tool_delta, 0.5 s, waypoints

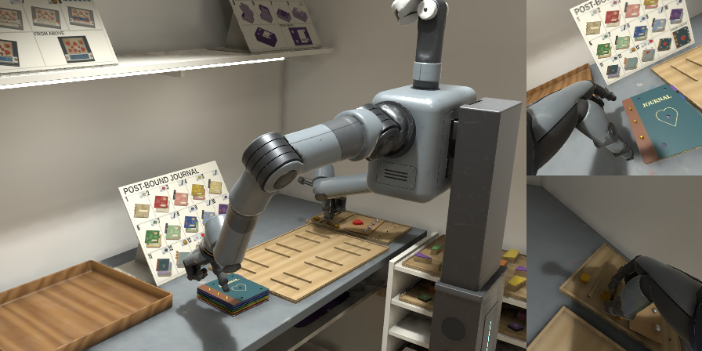R 267 771 2195, 1 100 4, 57 -4 82, 12, tips 17 26 124, 25 66 125, 6 44 75, -13 40 67. L -120 721 1529, 18 96 22, 80 -1 -61, 65, tips 17 9 123, 29 -101 125, 6 -44 75, -13 -40 66. Base. Camera 806, 1 27 96, 100 -3 0

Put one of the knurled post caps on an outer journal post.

R500500512500500500499t500500500i500500500m500500499r500500499 L500500500t500500500i501500500m500500500r500500500 B500500500
